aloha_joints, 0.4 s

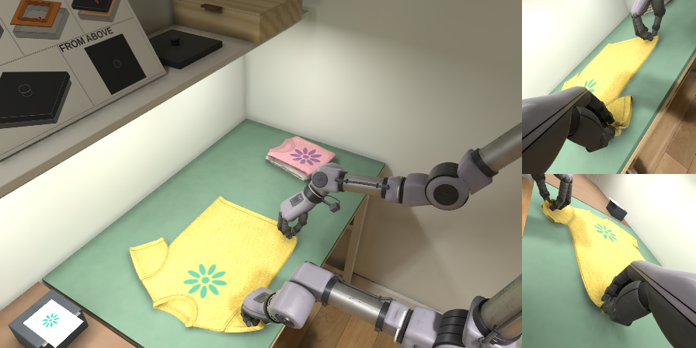R joints 27 -10 53 20 -53 -51, 586 -101 15, 1 0 -100, 71 71 1, 0, tips 15 45 122, 21 57 125, 5 56 125, -11 52 122, -29 54 110. L joints 5 -4 83 12 -54 -27, 502 198 15, 1 0 -100, -93 37 -1, 0, tips 15 -47 121, 22 -59 125, 5 -59 124, -11 -55 122, -30 -56 109. Torso joints 644. Base. Camera 204 718 938, 41 -68 -61, -85 -52 1
[0.091, -0.076, 1.445, 0.205, -0.939, -0.470, 0.00, 0.015, -0.047, 0.121, 0.022, -0.059, 0.125, 0.005, -0.059, 0.124, -0.011, -0.055, 0.122, -0.030, -0.056, 0.109, 0.471, -0.168, 0.931, 0.345, -0.933, -0.890, 0.00, 0.015, 0.045, 0.122, 0.021, 0.057, 0.125, 0.005, 0.056, 0.125, -0.011, 0.052, 0.122, -0.029, 0.054, 0.110, 0.644, 0.000, 0.000, 0.000]

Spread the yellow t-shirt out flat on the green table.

[0.085, -0.075, 1.474, 0.216, -0.961, -0.481, 0.00, 0.018, -0.065, 0.112, 0.021, -0.044, 0.119, 0.005, -0.053, 0.122, -0.012, -0.055, 0.122, -0.030, -0.056, 0.109, 0.468, -0.168, 0.943, 0.340, -0.943, -0.886, 0.00, 0.019, 0.065, 0.111, 0.020, 0.042, 0.119, 0.005, 0.050, 0.122, -0.011, 0.052, 0.122, -0.030, 0.053, 0.110, 0.644, 0.000, 0.000, 0.000]
